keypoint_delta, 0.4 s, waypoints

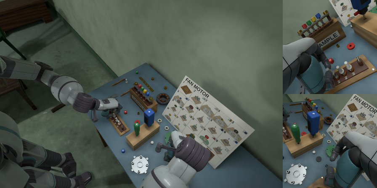R 101 799 298, -29 95 -10, 31 20 93, 8, tips 24 38 133, 26 78 136, 9 54 92. L -182 938 581, 5 100 4, -80 7 -60, 0, tips 24 -44 133, 27 -70 136, 9 -54 87. Base. Camera 999, -1 79 62, 100 2 0

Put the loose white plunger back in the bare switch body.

R500500500t500499500i500500500m500500499 L500508501497500497504499502t500498499i500502499m500500500 B500500500
